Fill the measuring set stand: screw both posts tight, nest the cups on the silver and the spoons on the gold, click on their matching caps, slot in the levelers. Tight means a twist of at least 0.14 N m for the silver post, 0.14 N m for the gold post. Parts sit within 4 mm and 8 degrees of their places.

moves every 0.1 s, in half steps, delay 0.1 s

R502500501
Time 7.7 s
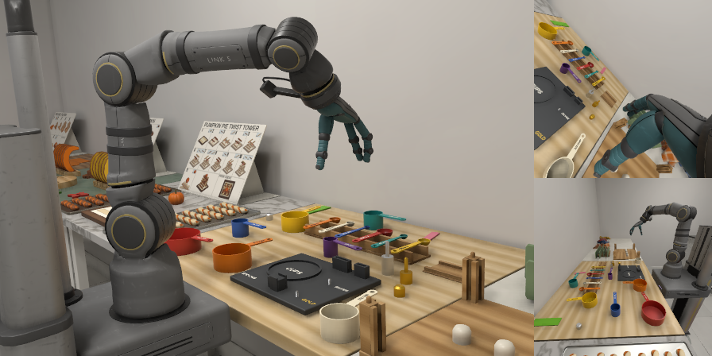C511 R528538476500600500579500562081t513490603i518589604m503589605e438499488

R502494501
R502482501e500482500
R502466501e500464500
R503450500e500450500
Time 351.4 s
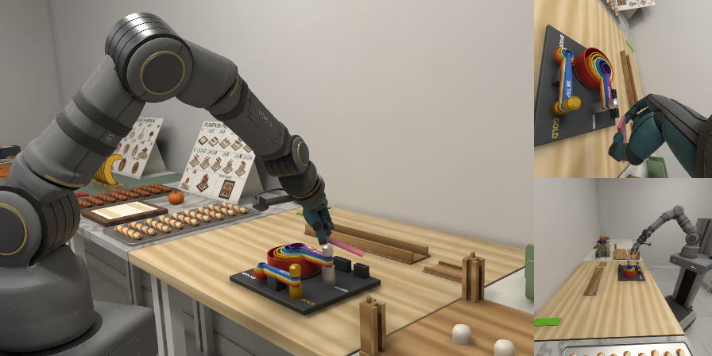C511 R523580497524597492537499593010t513524590i515554592m505537553e463493423

R525496527520570530500
R524496524524570528500
R523496523526570525500
R521498522528570522500
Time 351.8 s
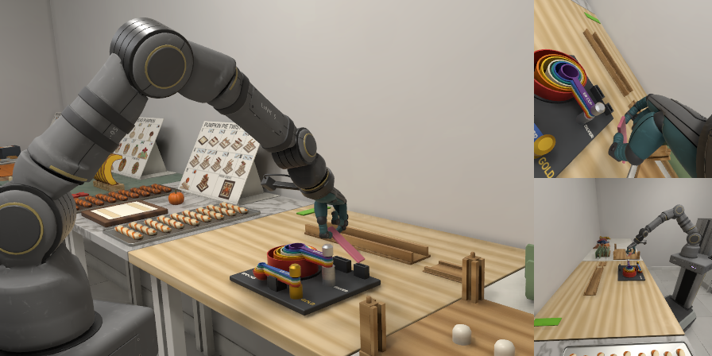C511 R527579502502600500574498568010t513524590i515554592m505537553e461493433

R521498522532570517500
R521500522535570514500
R520502520535570510500
R520504520537570508500
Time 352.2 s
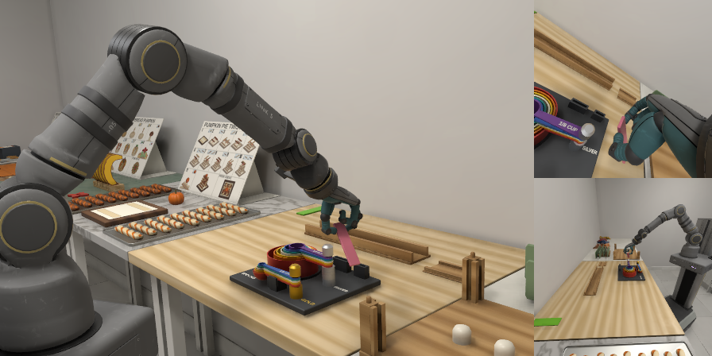C511 R531579507496598522596497529010t513524590i515554592m505537553e457493444

R518504522538570504500
R518504522537570498500
R516504525536570493500t502507498i502491496
R516504525536570490500
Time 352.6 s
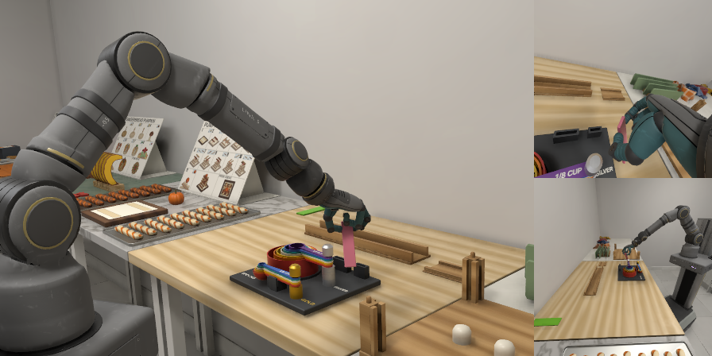C511 R534580511510590543599497484010t514523591i515554592m505537553e447497460

R518504529535570484500
R518504532532570482500
R519506537528568476500e438614586
R517510536526564477500
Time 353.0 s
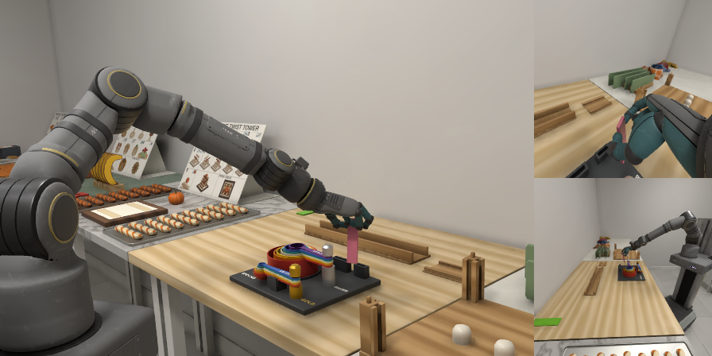C511 R539580517539577551582496443010t515523591i515553592m505537553e433513478

R517512531520554477500
R513512523513540483500
R507508513507522491500
hold
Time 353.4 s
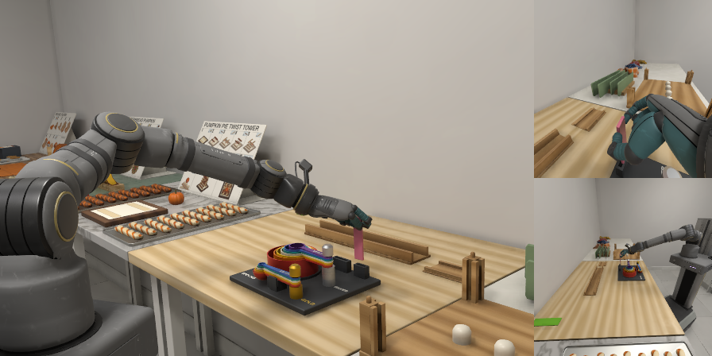C511 R542582522560567544563495422010t515523591i515553592m505537553e431528484

hold
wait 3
R502500497
hold
hold
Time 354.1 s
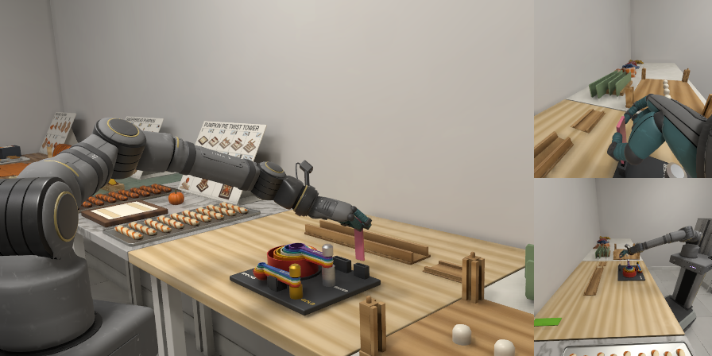C511 R542582522560566544562495422010t515523591i515553592m505537553e431528484

hold
R510506487517502511500
R517510478531504522500
R517512478531502522500
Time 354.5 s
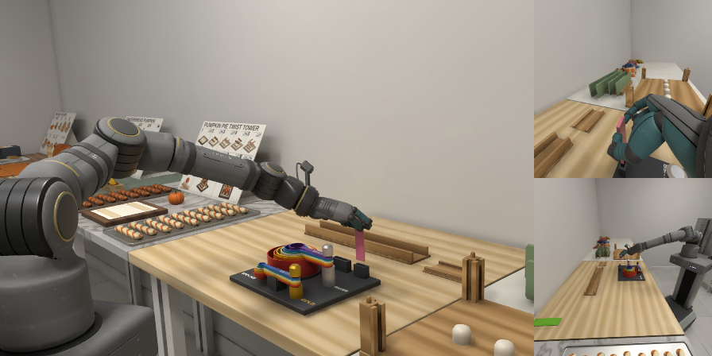C511 R543582521558566547562502421010t515523591i515553592m505537553e434525482

R511510486521500516500
R503510492509500507500
hold
R499504502495500496500
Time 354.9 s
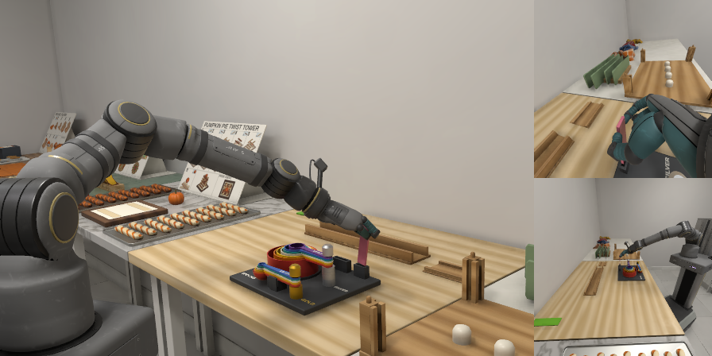C511 R544584518553564555560517422010t515523591i515553592m505537553e437521480

R496502505489500491500
R493502509481500485500
R490500513478500483500
R491504515481500485500
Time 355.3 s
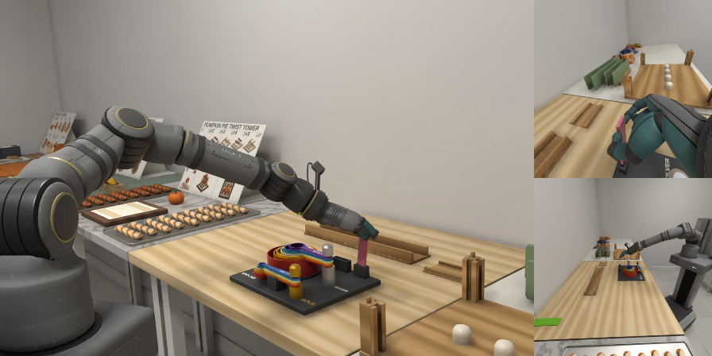C511 R544585519557565550561508421010t515523591i515553592m505537553e434527483

R493506512486500489500
R495508506
R498508503
R500506500498500499500
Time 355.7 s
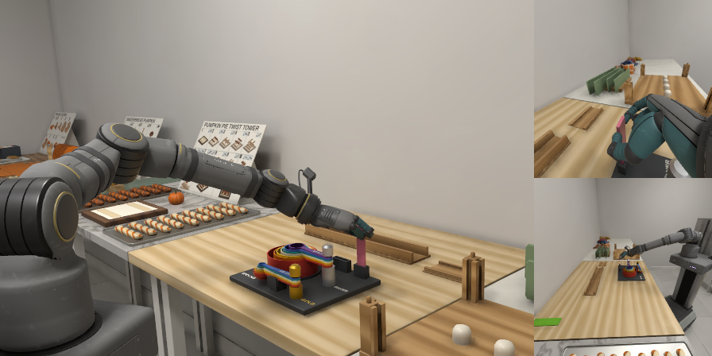C511 R542586521561566545561497421010t515523591i515553592m505537553e432532484

hold
hold
hold
R500506500
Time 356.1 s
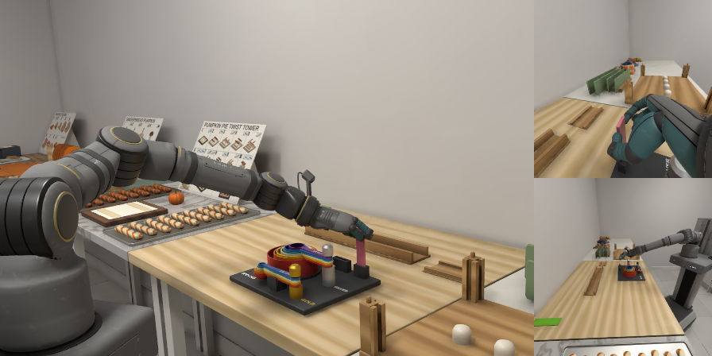C511 R542587521561566544561497421010t515523591i515553592m505537553e432532484

R500512500
R501514498
R501514498
R501512498
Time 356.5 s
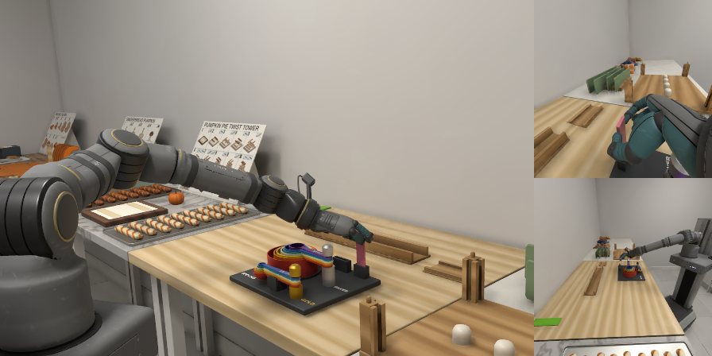C511 R542589521561566544561497421010t515523591i515553592m505537553e432534485

R500510500
R500508500
Rt500506497i500494497
Rt500502499i500498499
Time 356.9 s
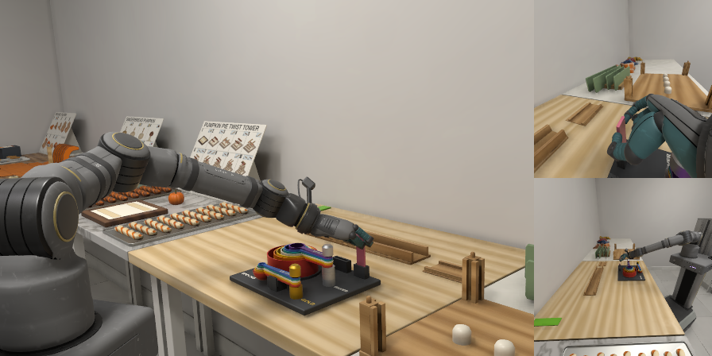C511 R542591521561566544561497421010t515523591i515553592m505537553e432535485

Rt500499500i500501500
Rt500498500
Rt500497500i501502500
Rt499497500i500502500
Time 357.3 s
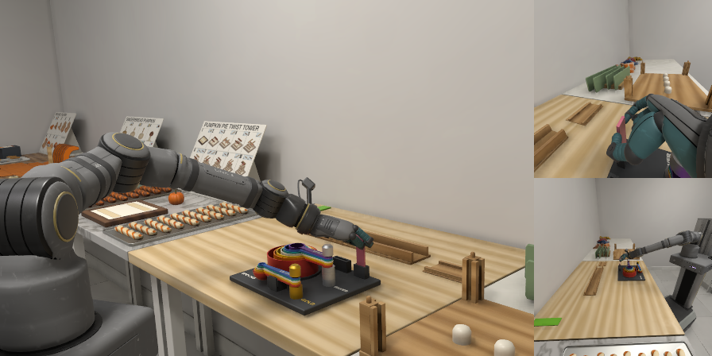C511 R542591521561566544561497421013t515521591i515555592m505537553e432535485

Rt499495500i499507500m500500501
Rm500499505
Rt500498499m500500505
Rm500500505
